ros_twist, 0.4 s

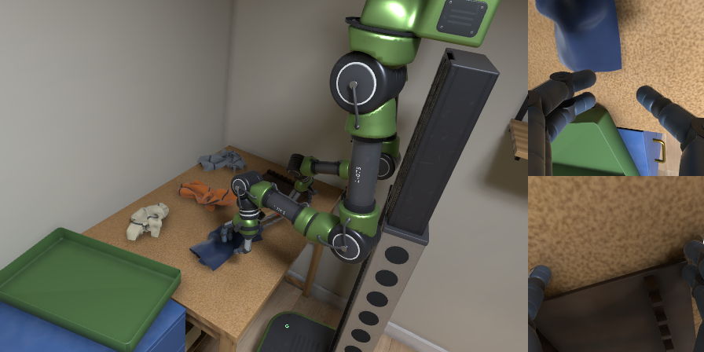R 253 -323 25, 0 0 -100, 48 88 0, 120, tips 0 -69 146, 12 67 147, -12 69 147. L 357 161 137, 36 -6 -93, -85 40 -35, 36, tips 0 27 145, 12 -26 146, -12 -26 147. Base. Camera 36 956 939, 25 -81 -52, -92 -37 13

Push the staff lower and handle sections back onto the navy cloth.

right_twist: {linear: {x: 0.029, y: 0.051, z: -0.010}, angular: {x: 0.00, y: 0.00, z: 0.00}}
right_gripper: {position: 0.120}
right_thumb: {thumb_x: 0.000, thumb_y: 0.000, thumb_z: 0.000}
right_index: {index_x: 0.000, index_y: 0.000, index_z: 0.000}
right_middle: {middle_x: 0.000, middle_y: 0.000, middle_z: 0.000}
left_twist: {linear: {x: 0.000, y: 0.000, z: 0.000}, angular: {x: 0.00, y: 0.00, z: 0.00}}
left_gripper: {position: 0.036}
left_thumb: {thumb_x: 0.000, thumb_y: 0.000, thumb_z: 0.000}
left_index: {index_x: 0.000, index_y: 0.000, index_z: 0.000}
left_middle: {middle_x: 0.000, middle_y: 0.000, middle_z: 0.000}
cmd_vel: {linear: {x: 0.000, y: 0.000}, angular: {z: 0.000}}
